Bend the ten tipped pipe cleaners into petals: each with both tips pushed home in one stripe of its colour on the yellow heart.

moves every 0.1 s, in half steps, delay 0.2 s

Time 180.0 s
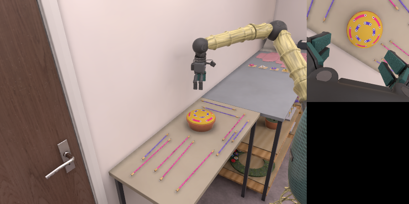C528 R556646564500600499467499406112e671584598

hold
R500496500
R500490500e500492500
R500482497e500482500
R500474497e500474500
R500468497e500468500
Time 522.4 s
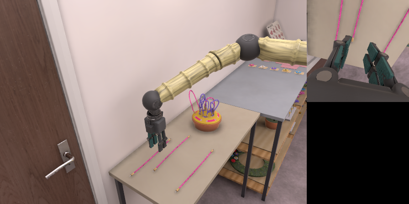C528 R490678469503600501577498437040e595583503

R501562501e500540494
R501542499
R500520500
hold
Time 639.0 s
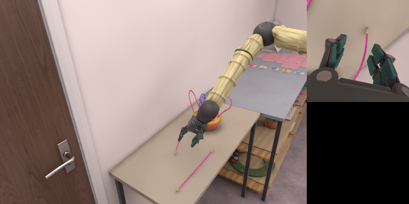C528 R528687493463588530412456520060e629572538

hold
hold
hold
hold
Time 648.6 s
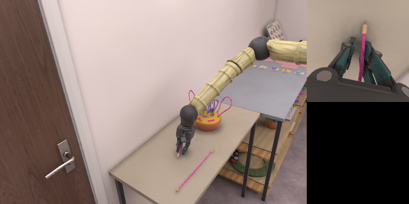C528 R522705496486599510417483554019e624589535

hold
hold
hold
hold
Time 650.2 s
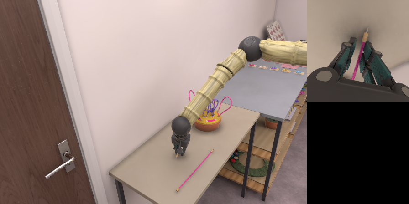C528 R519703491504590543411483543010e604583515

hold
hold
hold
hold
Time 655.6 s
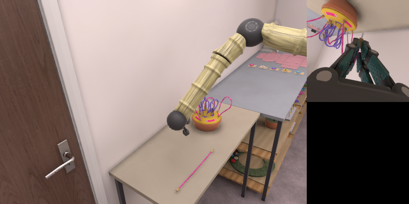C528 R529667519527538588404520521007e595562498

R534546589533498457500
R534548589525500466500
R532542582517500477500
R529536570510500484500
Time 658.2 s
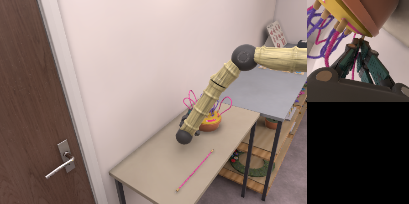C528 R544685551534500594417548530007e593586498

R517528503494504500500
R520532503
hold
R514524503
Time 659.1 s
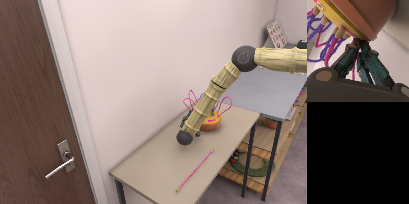C528 R545687551534500594417548530007e593588499

hold
hold
R500502497
R497502483
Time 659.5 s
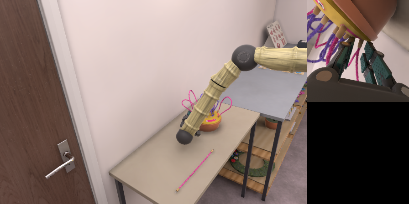C528 R545687552535502594418548530026e593587499

R490502465
R482504444
R478504428500500500497
R476504418
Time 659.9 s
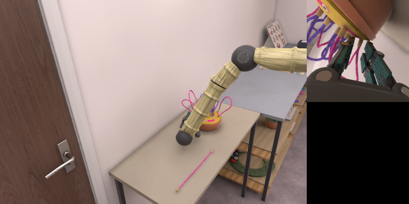C528 R543687546535502594418548529026e591588496

R476504421
R482504441
R490502465
R496500484
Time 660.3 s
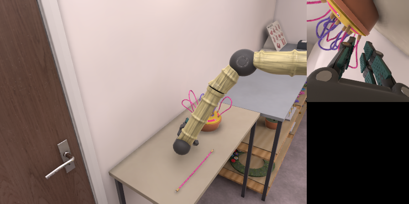C528 R538688529535502594418548529023e587590487

hold
hold
R493488485
R488474466499500501508
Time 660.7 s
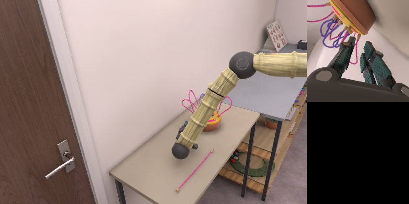C528 R537689526535502594418548529023e587590486

R490464456493502507500
R495460456489502514517
R507464465479502524500
R517474472469506534500
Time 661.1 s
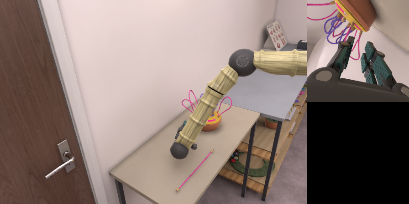C528 R535683519535507593416546528035e586582485

R521484476464508540500e533416552
R524494476462510541500e539418552
R525496474459514541500
R527498476458516540500
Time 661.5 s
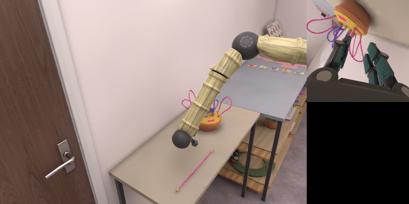C528 R538678512532537587407528523040e593565496

R528498477457520542500
R529498473454522542500
R532496467451524539500
R536492463451528536500
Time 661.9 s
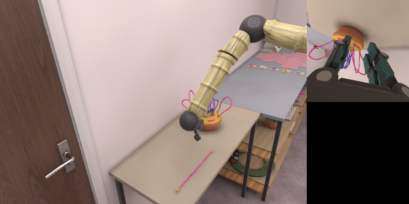C528 R545677505523574563405503531040e609556516

R541492461452528532500
R542494460452528529500
R539502460455528526500
R532514464456526522500
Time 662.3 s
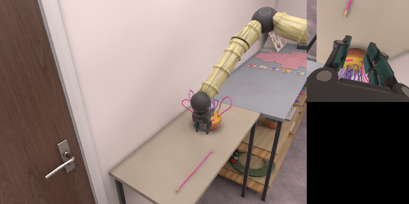C528 R552676498512593534413494548040e630555535

R525540471462522516500
R517564480469516512500
R508574489482510507500
R501570496490506504500e503556508
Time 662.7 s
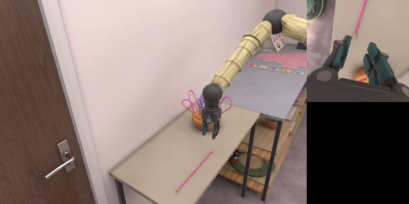C528 R558681490501600505423498564040e644566547

R500552497e497544503
R501532499
R501514499
hold
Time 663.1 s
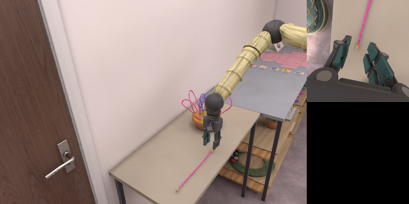C528 R558694490498600498426500567040e644574548

hold
hold
Re510524507
Re524552515
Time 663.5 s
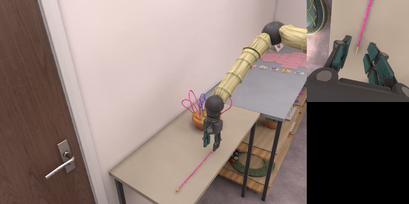C528 R559696489498600498426500567040e644575548

Re528560517
hold
R497498500
hold
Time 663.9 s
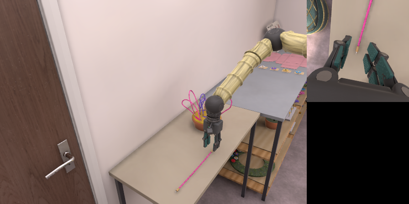C528 R559696490498600498426500567040e649584550

hold
hold
hold
hold
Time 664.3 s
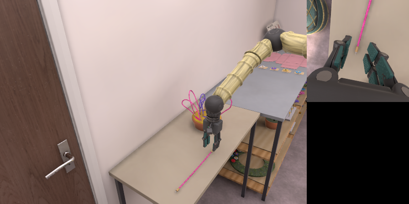C528 R558696490498600498426500567040e649584550

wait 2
Re565652516
Re565652516
R500498500
hold
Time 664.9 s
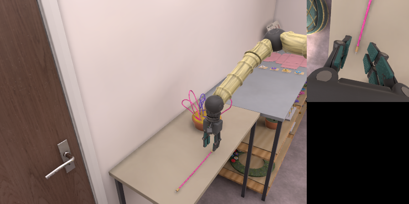C528 R558696490498600498426500567040e649584550

R500500500
hold
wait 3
R499514499500500500489
R496530499500498500479
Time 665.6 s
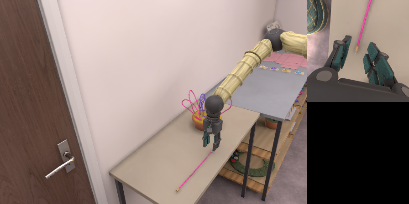C528 R558696490498600498426500567040e649584550

R494540497
R494540497501498501500
R496536496
R497528497500498500500
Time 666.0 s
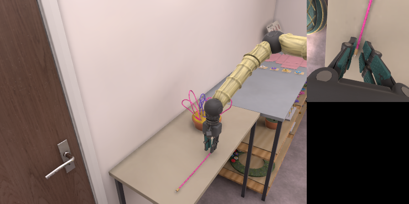C528 R558702489498600498425500566019e646588549

R500518500
R500508500
hold
R500508500500500500490
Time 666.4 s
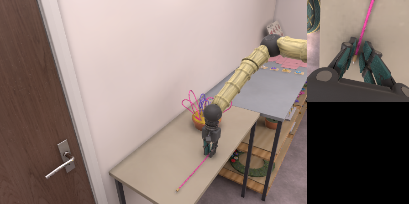C528 R557707489498600498425500566019e645590548

R500508500500500500490
R500508500499500501491
R501506501499500501495
hold
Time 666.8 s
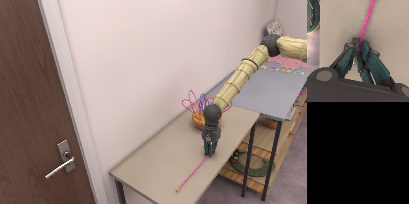C528 R557707489499600499425500566008e644590548

hold
R500506500
hold
hold
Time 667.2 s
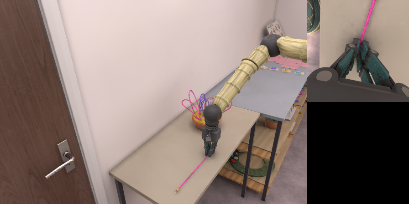C528 R557707489499600499425500566007e644590548

R503492503510500513500
R506478503521500524500e514478508
R508462500530500535500
R511456500537502542500
R508458500540502545500
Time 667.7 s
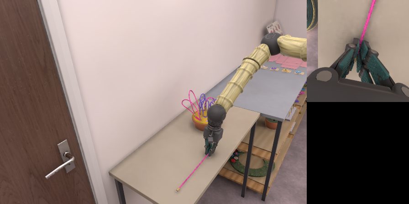C528 R558703490483598513426479564007e647586549

R507462499542500546500
R507462499543500550500
R508460500543502553500e494544497
R509462503537504553500e496554496
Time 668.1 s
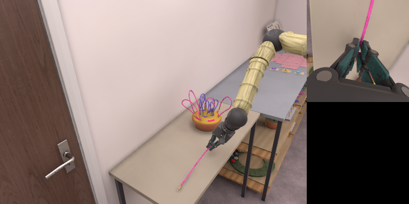C528 R560695490456581538439442553007e647586549

R511466506527504555500e503554497
R514466511515504556500
R521470518502504558500
R531474531489500560500
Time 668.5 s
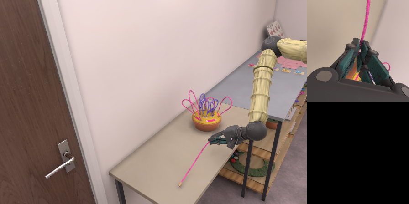C528 R562687490431547555470412537007e649597550

R539480541479496561500
R543482545472492557500
R546484548469488554500
R546484550468486550500
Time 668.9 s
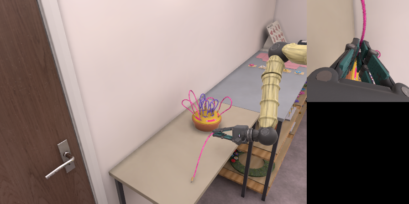C528 R569681497416518551510412547007e668605556

R549486556467484543500
R553488563466480534500
R550490569472478526500
R529498568482482516500
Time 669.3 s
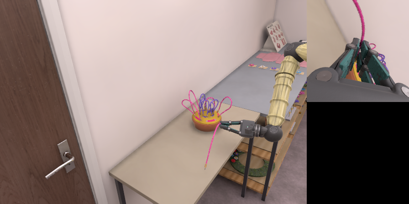C528 R580678508408498539531434569007e695605561

R499506561490486507500
R472514548496490501500
R461520537499494499500
R465516522
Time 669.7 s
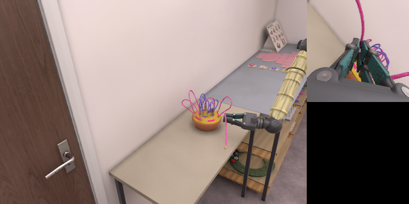C528 R584678522404492527527447580007e706600562

R476510510
R489504503
hold
hold
